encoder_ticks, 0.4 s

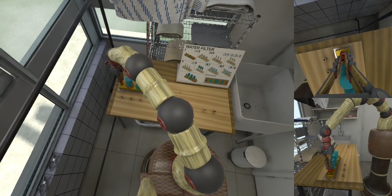R joints -35 60 21 50 0 49 140, 664 443 121, 0 1 -100, 96 -27 0, 12. Torso joints 400. Base. Camera 43 202 1069, 44 2 -90, 5 -100 0
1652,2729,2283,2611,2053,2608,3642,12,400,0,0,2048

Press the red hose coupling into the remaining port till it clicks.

1652,2732,2283,2610,2053,2606,3643,0,400,0,0,2048
